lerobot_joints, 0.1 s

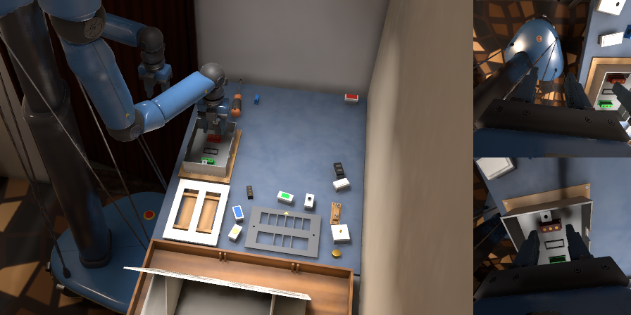R joints -40 3 88 0 -91 145, 366 27 888, 0 0 -100, 97 -25 0, 48. L joints -35 -36 130 0 -94 -80, 191 139 947, 0 0 -100, 91 -42 0, 48. Torso joints 833. Base. Camera 326 -1262 2214, 6 66 -75, 100 -9 0
{"right_j1.pos": -40.4, "right_j2.pos": 3.0, "right_j3.pos": 88.2, "right_j4.pos": -0.2, "right_j5.pos": -91.1, "right_j6.pos": 144.8, "right_grip.pos": 51, "left_j1.pos": -35.3, "left_j2.pos": -36.2, "left_j3.pos": 129.8, "left_j4.pos": -0.2, "left_j5.pos": -93.7, "left_j6.pos": -79.9, "left_grip.pos": 51, "t1.pos": 832.9, "forward.pos": 0.0, "left.pos": 0.0, "turn_left.pos": 0.0}

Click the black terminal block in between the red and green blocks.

{"right_j1.pos": -35.7, "right_j2.pos": 1.0, "right_j3.pos": 94.7, "right_j4.pos": -0.5, "right_j5.pos": -95.9, "right_j6.pos": 138.0, "right_grip.pos": 29, "left_j1.pos": -35.4, "left_j2.pos": -36.1, "left_j3.pos": 129.8, "left_j4.pos": -0.2, "left_j5.pos": -93.8, "left_j6.pos": -79.8, "left_grip.pos": 51, "t1.pos": 832.9, "forward.pos": 0.1, "left.pos": 0.0, "turn_left.pos": 0.0}
